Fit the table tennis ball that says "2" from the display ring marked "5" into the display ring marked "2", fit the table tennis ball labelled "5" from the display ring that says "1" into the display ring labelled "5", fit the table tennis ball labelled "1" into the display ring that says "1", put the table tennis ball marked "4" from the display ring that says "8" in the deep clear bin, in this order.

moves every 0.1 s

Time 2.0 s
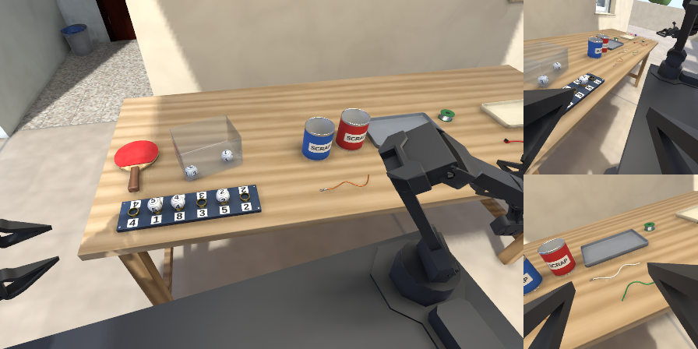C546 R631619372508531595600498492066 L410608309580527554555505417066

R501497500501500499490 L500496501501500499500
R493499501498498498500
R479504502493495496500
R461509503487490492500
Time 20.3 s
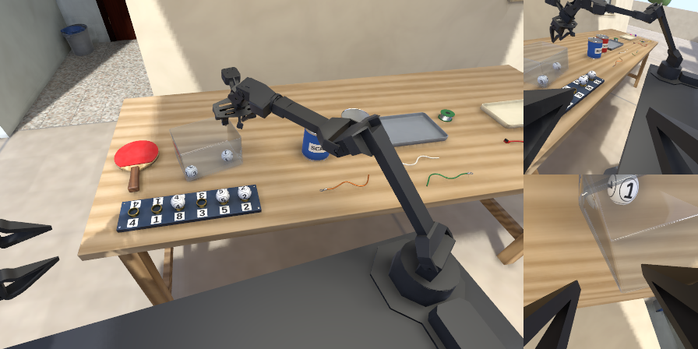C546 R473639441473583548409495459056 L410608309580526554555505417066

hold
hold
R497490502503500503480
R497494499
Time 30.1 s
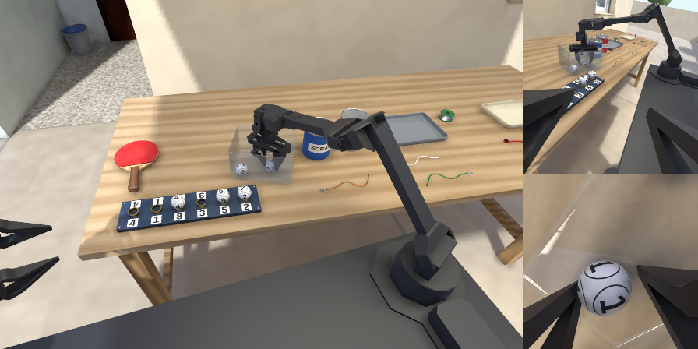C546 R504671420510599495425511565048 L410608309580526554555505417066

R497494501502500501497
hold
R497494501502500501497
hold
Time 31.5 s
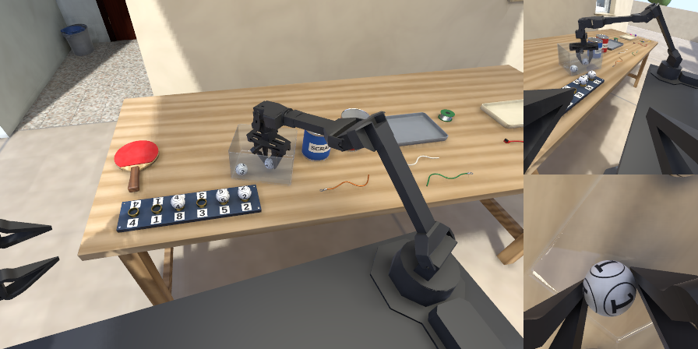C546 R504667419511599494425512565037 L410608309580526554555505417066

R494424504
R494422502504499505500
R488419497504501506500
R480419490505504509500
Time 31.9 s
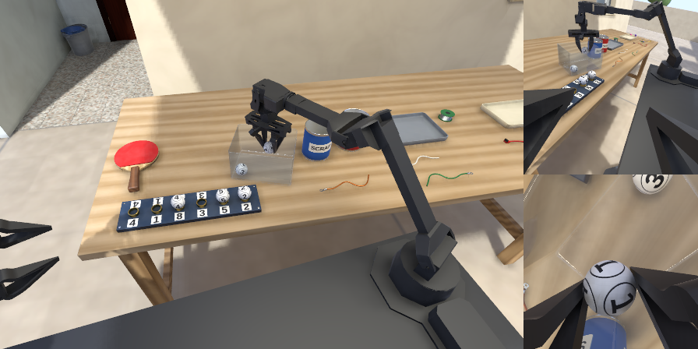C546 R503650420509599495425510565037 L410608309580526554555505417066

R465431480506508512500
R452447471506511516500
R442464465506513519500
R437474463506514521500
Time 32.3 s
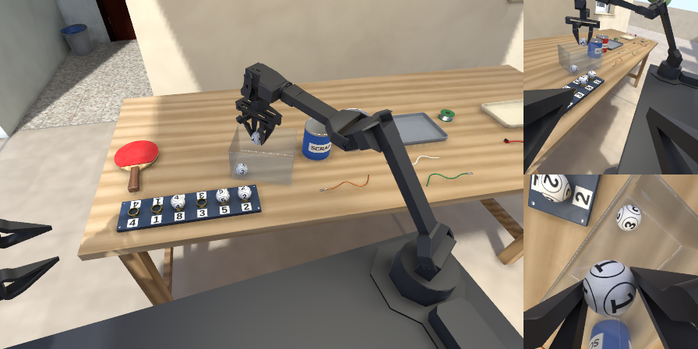C546 R491638413498600497433500574037 L410608309580526554555505417066

R437480462505514522500
R439482463504515522500
R439482464503515522500
R439482465502515522500
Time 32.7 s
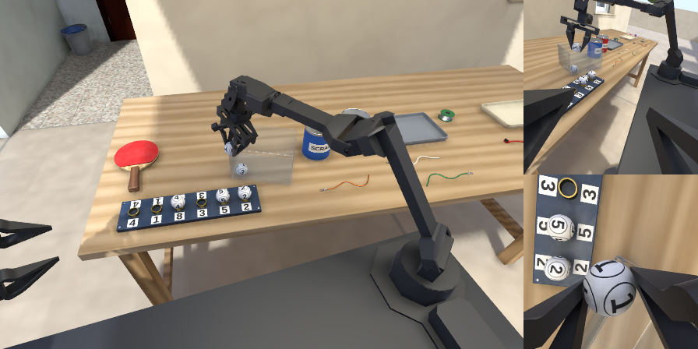C546 R472639401478598502449487585037 L410608309580526554555505417066

R438489464501515521500
R437495464500515520500
R436495464499514521500
R436496465498514522500
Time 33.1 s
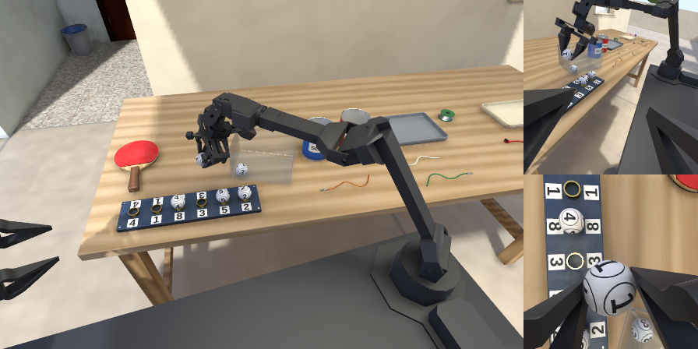C546 R455639392462592506466480592037 L410608309580526554555505417066

R437499466498513521500
R439501466497513521500
R442510469497511519500
R445517473498510518500
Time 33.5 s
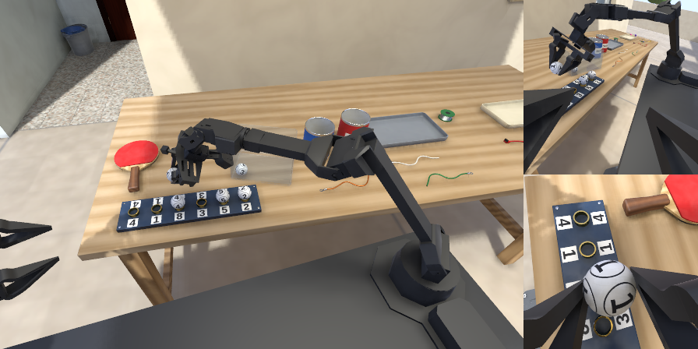C546 R434643379443582510488480597037 L410608309580526554555505417066

R454528481499507514500
R464534489499505511500
R476530496
R484520501501502506500
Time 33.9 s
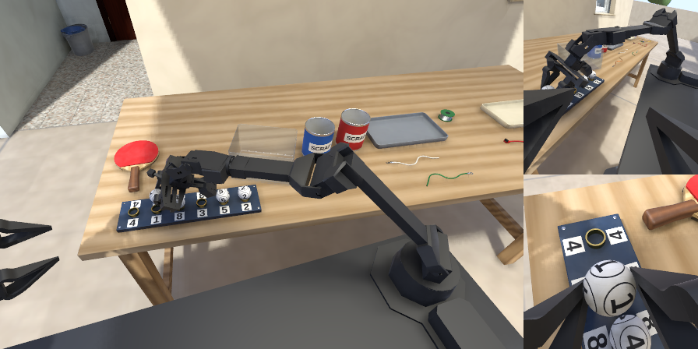C546 R423657373436576512496481598037 L410608309580526554555505417066

R490506502
hold
R494490500501500503500
hold
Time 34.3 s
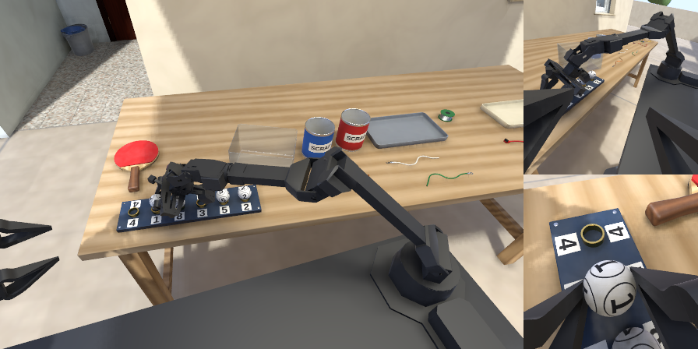C546 R421661374435575513498481598037 L410608309580526554555505417066

hold
R492493501
R490498503
R488502504500500502500
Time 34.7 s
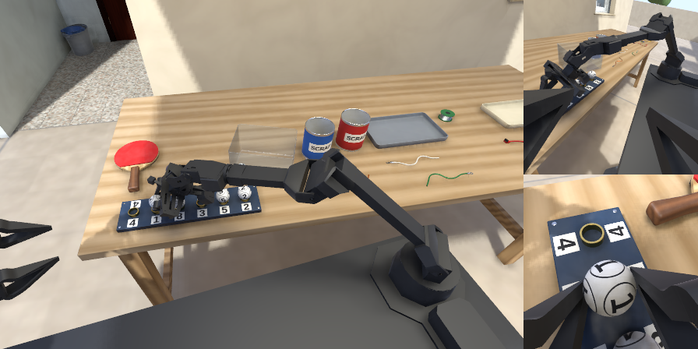C546 R420662374435575513498481598037 L410608309580526554555505417066

R488502504
hold
hold
R495488502
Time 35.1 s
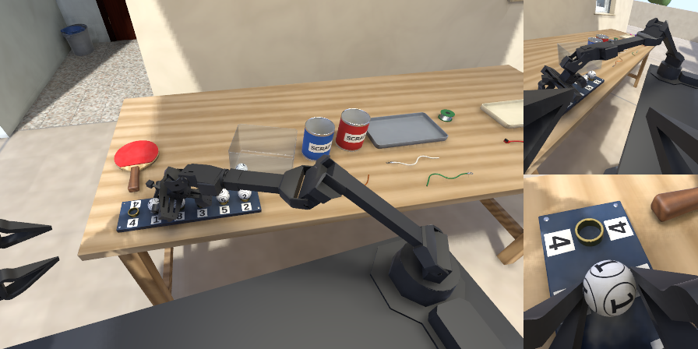C546 R418666375435575513497481598037 L410608309580526554555505417066

hold
R496488502500501502519
hold
hold
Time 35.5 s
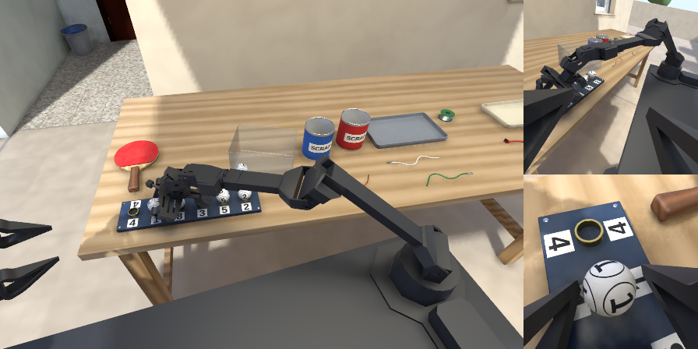C546 R418666375435575513498482598056 L410608309580526554555505417066

R496487502501500503500
R497484502
R501468502502500504500
R507450503502500505500
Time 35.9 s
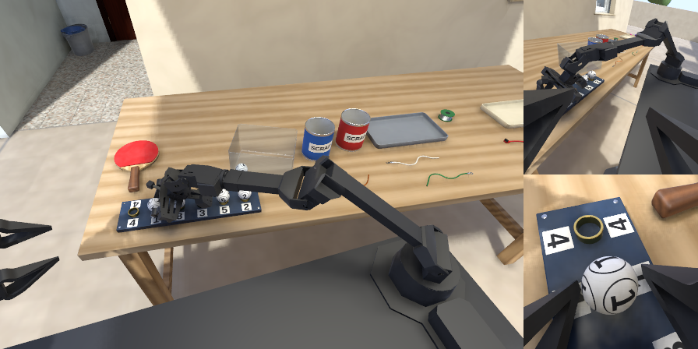C546 R419667375436576512498482598056 L410608309580526554555505417066

R517429504501503506500
R526416506499507507500
R535423509495512507500
R538441510493515506500
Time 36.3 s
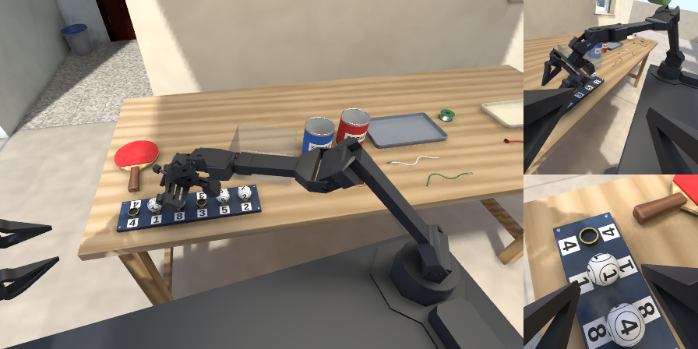C546 R428652375436576514506486599056 L410608309580526554555505417066

R531464510494513505500
R521481508496509504500
R510486505499505504500
hold
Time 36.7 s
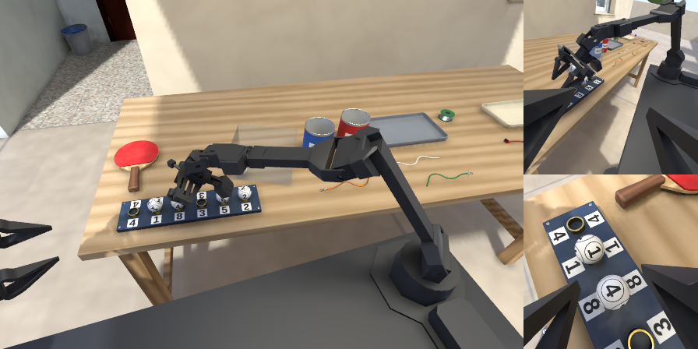C546 R435653377438577516516492598056 L410608309580526554555505417066

hold
hold
R498492503501500503497
R498511504501500502496
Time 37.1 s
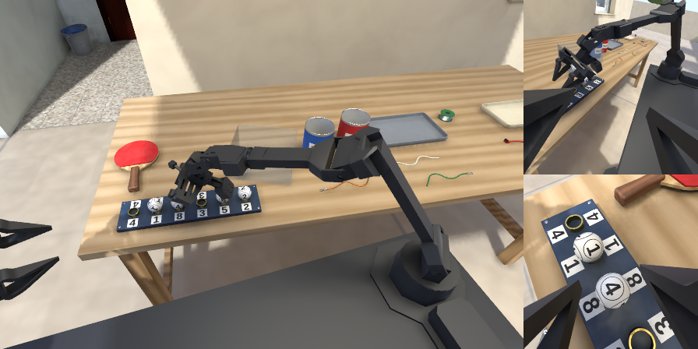C546 R435653377438577516516493598052 L410608309580526554555505417066

R498521504
R499528504500500500497
R499521504
R499513503
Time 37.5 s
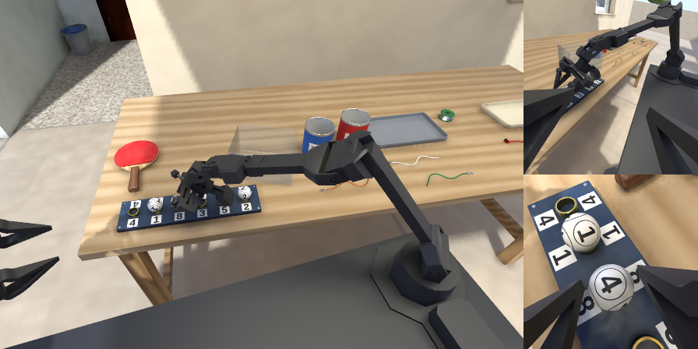C546 R435663377438577515515493599049 L410608309580526554555505417066

R499505503
hold
hold
hold
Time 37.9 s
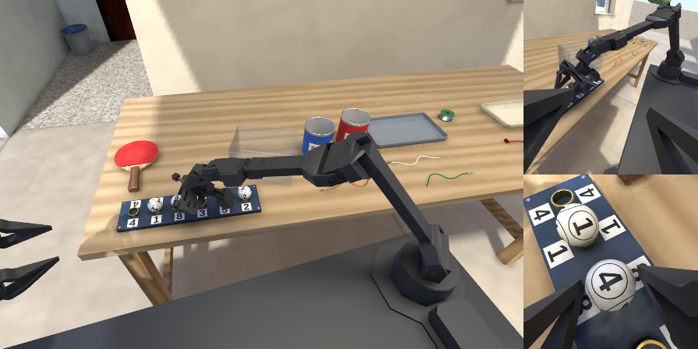C546 R435665377438577515516493599049 L410608309580526554555505417066

R499494503501501502497
R499494503501501502496
hold
R498492503501500502497
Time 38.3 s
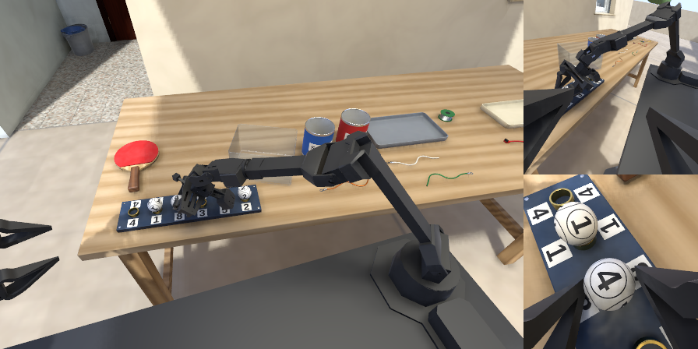C546 R435665378438577516516493598042 L410608309580526554555505417066

R498492502
R498492502501500502497
hold
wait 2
R498492502500500502497
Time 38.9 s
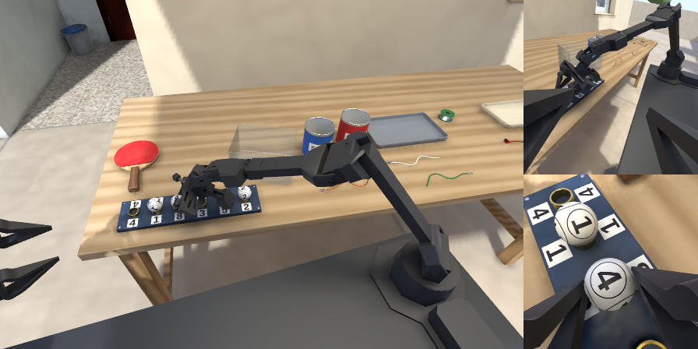C546 R435665378438577516516492598039 L410608309580526554555505417066

R498492502500500502496
hold
hold
R498469505502500504500
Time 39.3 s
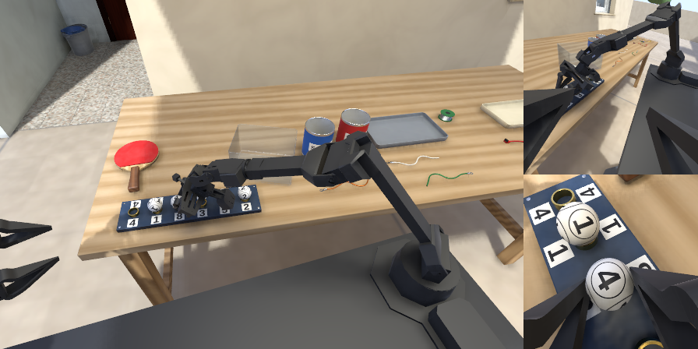C546 R435665377438577515515493599036 L410608309580526554555505417066

R497446506503500505500
R502425508504499504500
R506407510506497503500
R515406517509494499500
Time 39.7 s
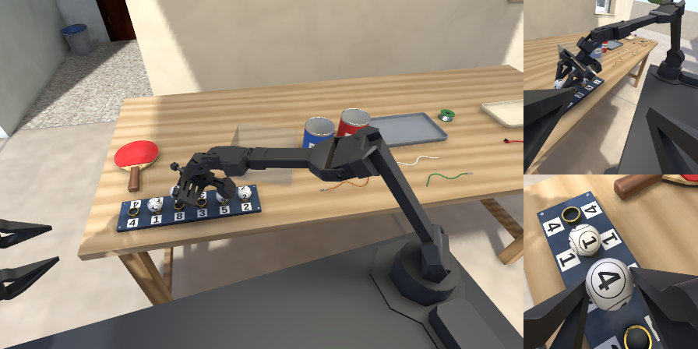C546 R437653378439578515513491599036 L410608309580526554555505417066

R525416523512491493500
R536430532515488488500
R544443538516486483500
R549454543517484481500
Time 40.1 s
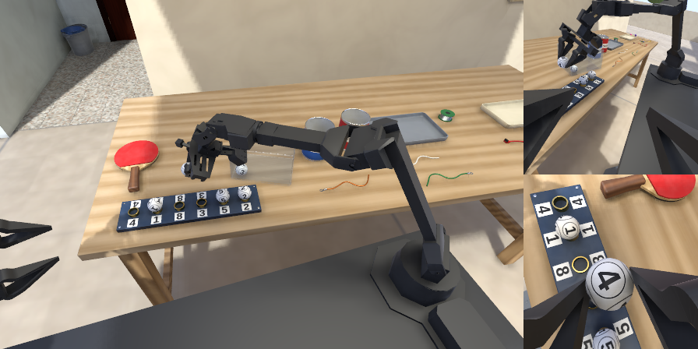C546 R448640387452586518495476597036 L410608309580526554555505417066

R551465545516483479500
R552477546515482477500
R552485546513481475500
R552488545511481474500
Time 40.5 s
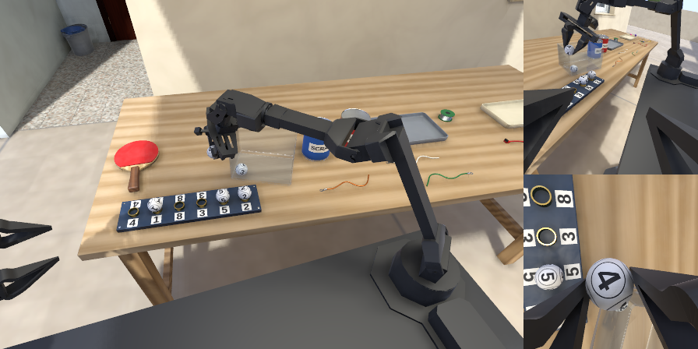C546 R465637401473593523465468588036 L410608309580526554555505417066

R553491545509481473500
R555490545508481473500
R556488545508481473500
R557487545507481473500
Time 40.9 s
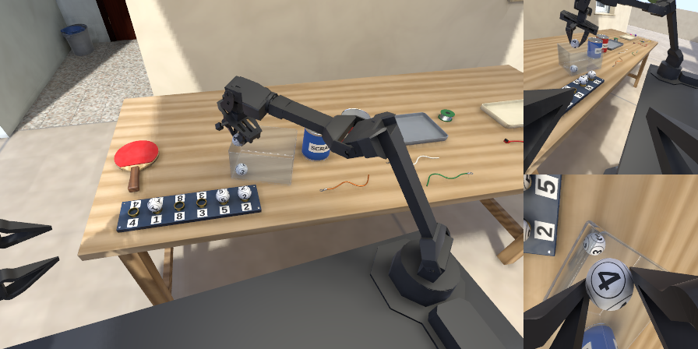C546 R482637414498596528437477574036 L410608309580526554555505417066

R556488545505481473500
R553490544504483475500
R549492541503485477500
R538492531503490484500
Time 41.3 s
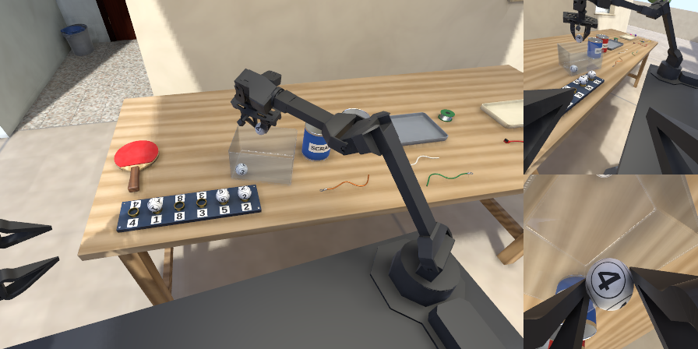C546 R499636427519593532419497558036 L410608309580526554555505417066

R526490520504494491500
R513490510
R506490504503498500500
hold
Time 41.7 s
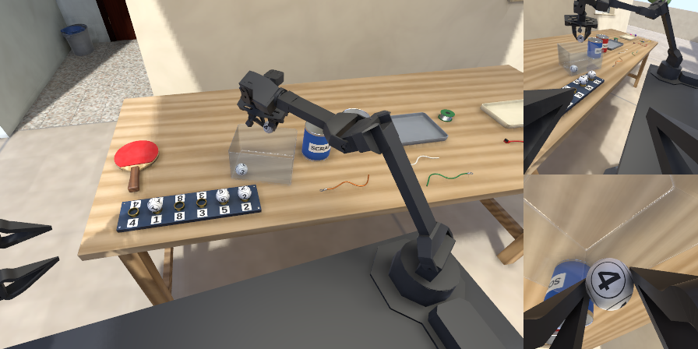C546 R503638430524591533417502555036 L410608309580526554555505417066

hold
R502492502503500503500
R504505503503501503500
R505525503502501502500
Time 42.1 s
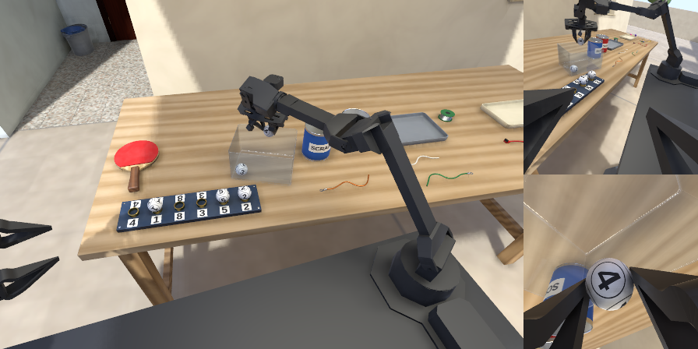C546 R503642430524591533416503555036 L410608309580526554555505417066

R507539504502501501500
R507547504502501501500
R508551505
R507547504501501500500
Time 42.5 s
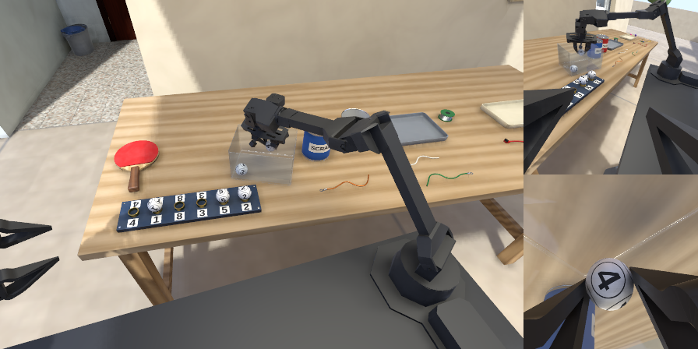C546 R505657431524591533417502556036 L410608309580526554555505417066

R506536504
R504524504
R503515504
R502508504
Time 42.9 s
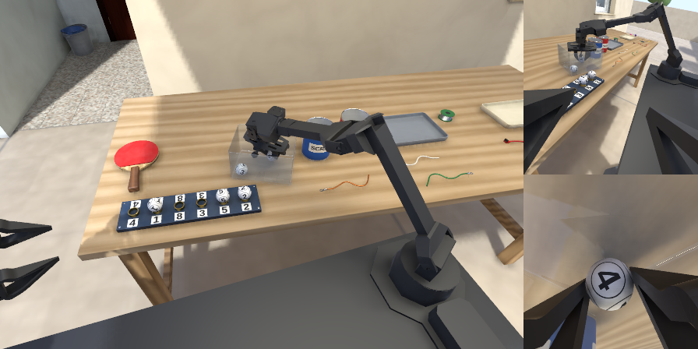C546 R507669431525591532417503556036 L410608309580526554555505417066

hold
hold
hold
R501495503502500501514
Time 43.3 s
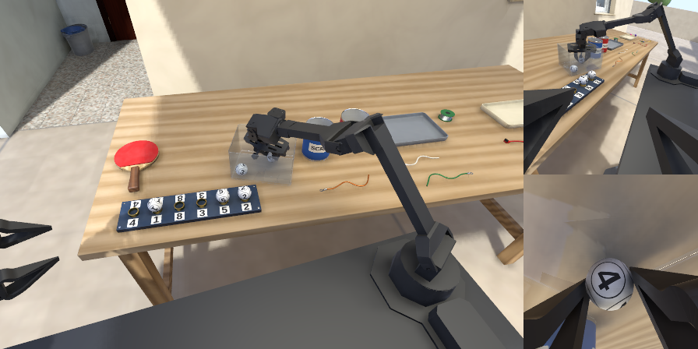C546 R507670431525591532417503556036 L410608309580526554555505417066

hold
hold
hold
R499489504
R495472505502500503500
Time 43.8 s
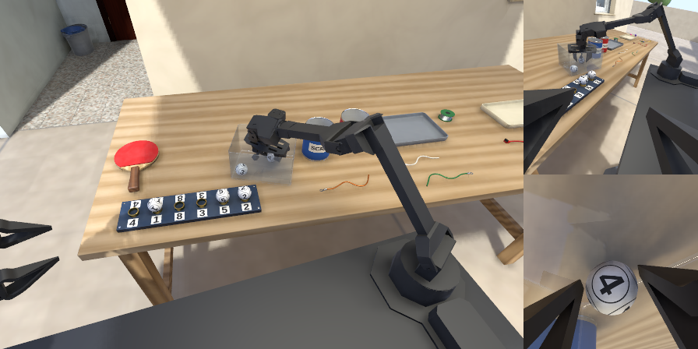C546 R507671431525591532417503556050 L410608309580526554555505417066

R491454505503499504500
R489439505503499505500
R489429504
R489423502
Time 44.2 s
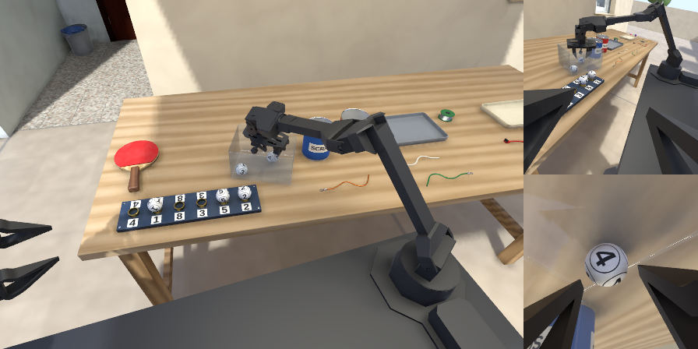C546 R506663431525592532417503555050 L410608309580526554555505417066

R490421500504499504500
R496420496505496504500
R504422491506492503500
R515433486508487504500
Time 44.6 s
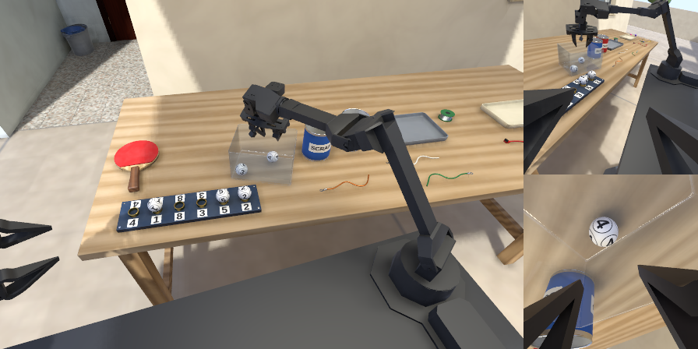C546 R505645430523591533415502552050 L410608309580526554555505417066

R526449481510484503500
R532467479512481503500
R535480478512480502500
R534488478512481501500
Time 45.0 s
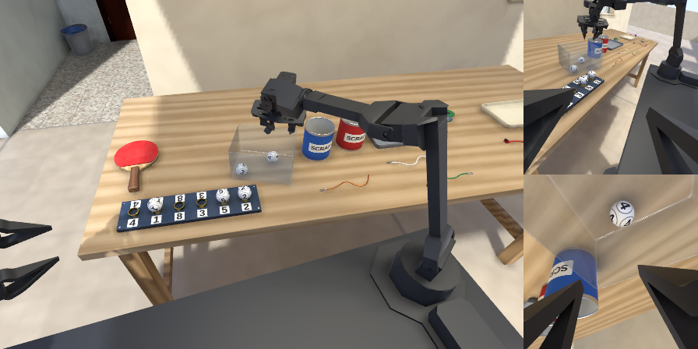C546 R514636423515588544406498535050 L410608309580526554555505417066

R532493480511483501500
R525497486510487501500
R517500492508491501500
R510498497
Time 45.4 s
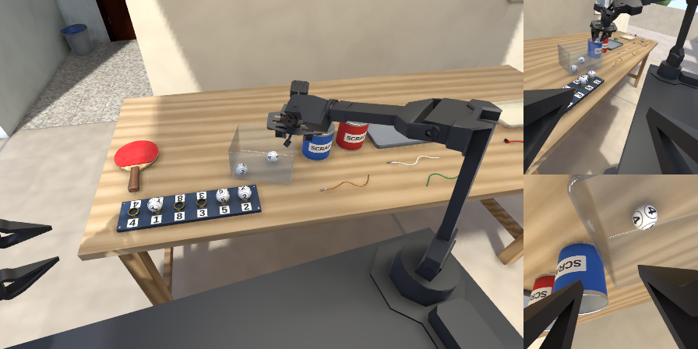C546 R522639418508584553402497520050 L410608309580526554555505417066

hold
hold
R501487502
R501489502503500503486
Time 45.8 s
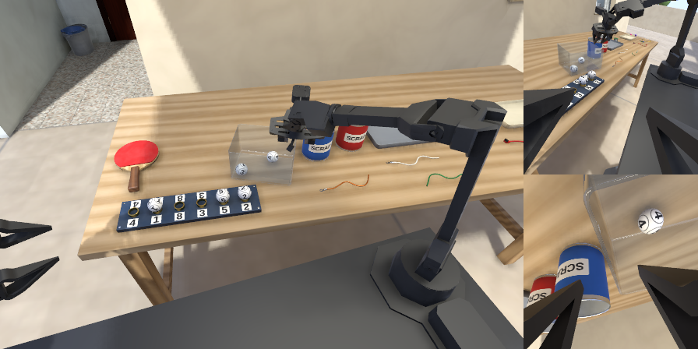C546 R523641417507584554402497518050 L410608309580526554555505417066

R500502503502500502500
R500515503501500501500
R500523503
R501526503
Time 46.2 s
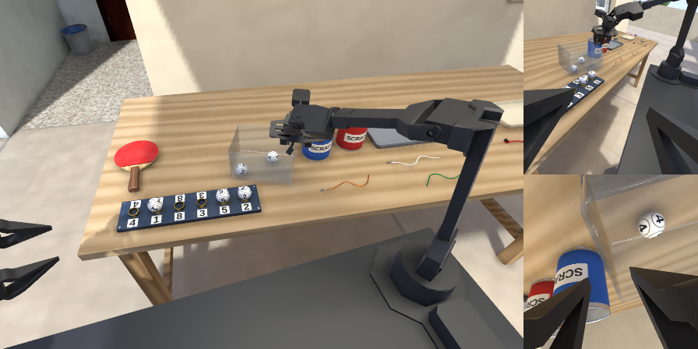C546 R523645417507584554402496518036 L410608309580526554555505417066

R501516503
hold
hold
R500498502
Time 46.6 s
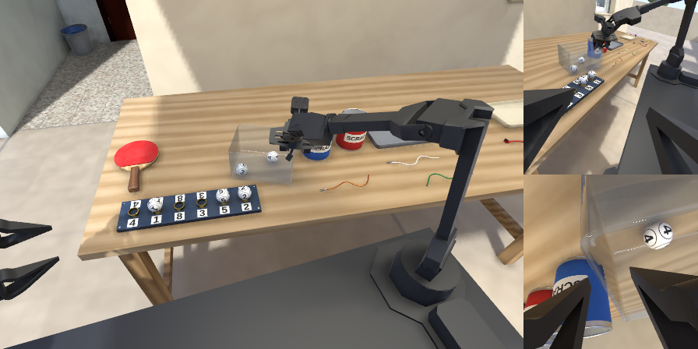C546 R523650417507584554402497518036 L410608309580526554555505417066

R500498502501500500464
hold
hold
hold
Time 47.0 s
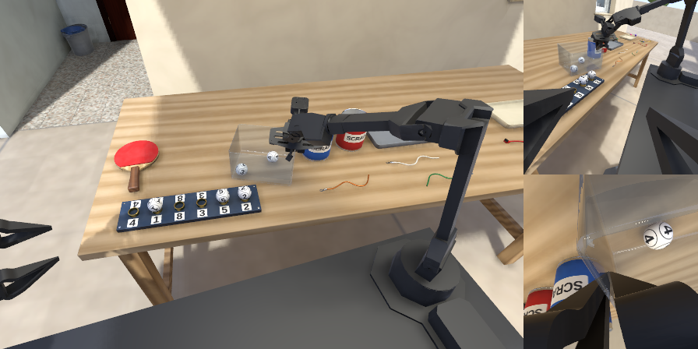C546 R523650417507584554402497518002 L410608309580526554555505417066

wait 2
R498497501502500500500
R495496502504499500500
R491494503505498500500
R488492504505497501500
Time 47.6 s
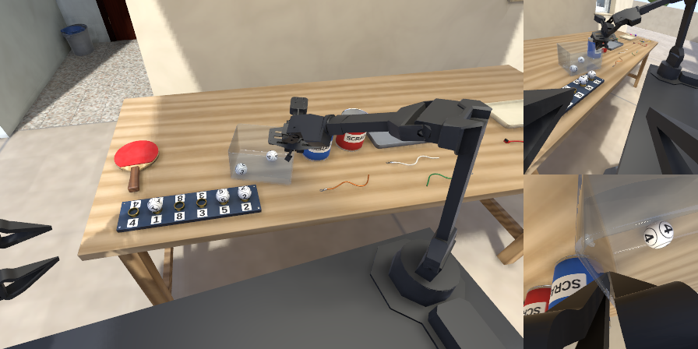C546 R523650418507582556402497517002 L410608309580526554555505417066

R484493505504496501500
R481493507503495502500
R478493508502493502500
R476493510502492502500
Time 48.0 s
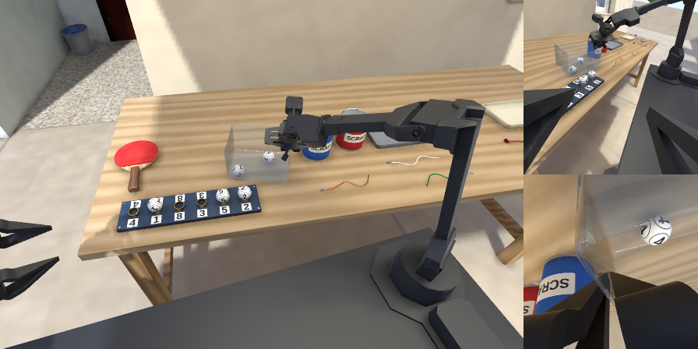C546 R519649419505582558401497513002 L410608309580526554555505417066

R473492511502491502500
R470492513502491502500
R466492514502490502500
R464491515502489502500
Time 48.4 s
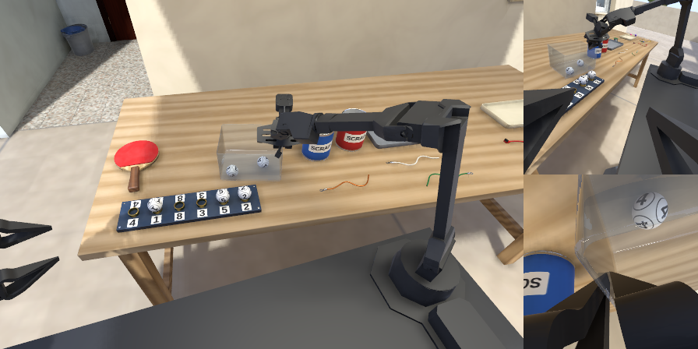C546 R512649423500581558400497504002 L410608309580526554555505417066

R461491516502488502500
R459491517502487503500
R455491519502486503500
R453490520503485503500
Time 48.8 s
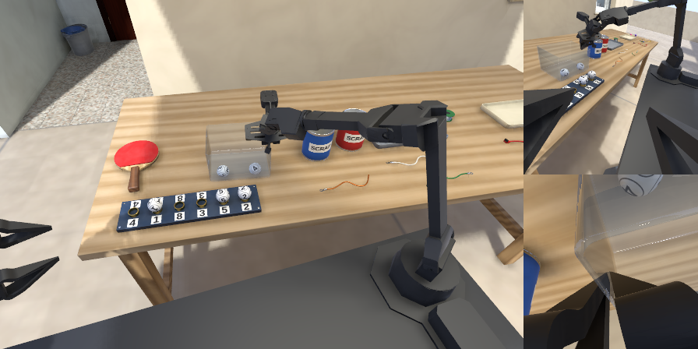C546 R500649428491581557401497490002 L410608309580526554555505417066

R450490521502485503500
R447490522502484503500
R445489522502484503500
R446489521502485503500
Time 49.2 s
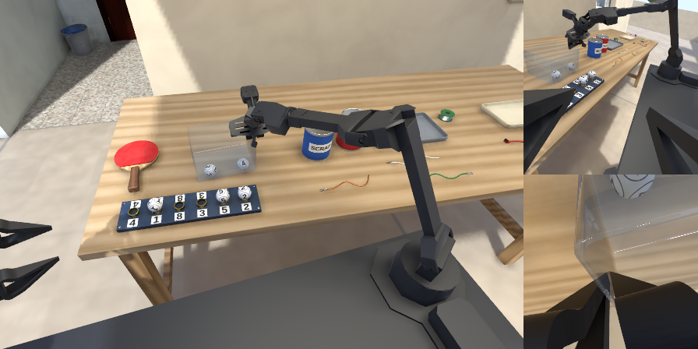C546 R486649435481581556404496472002 L410608309580526554555505417066

R450489519502486503500
R455488516502487503500
R464489512502490503500
R474489509501493502500
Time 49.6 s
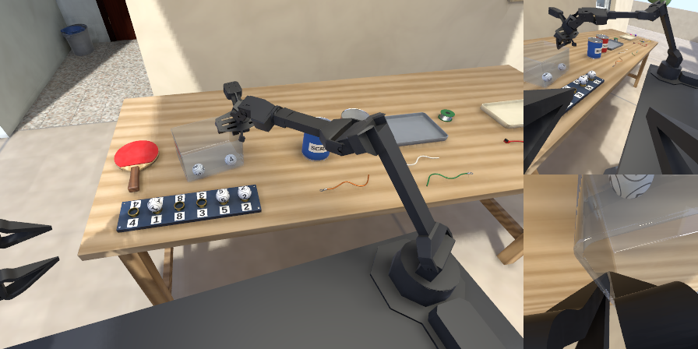C546 R473649440473580553409496459002 L410608309580526554555505417066

R483489507500496502500
R490490506499498501500
R494491505498500501500
R496492505
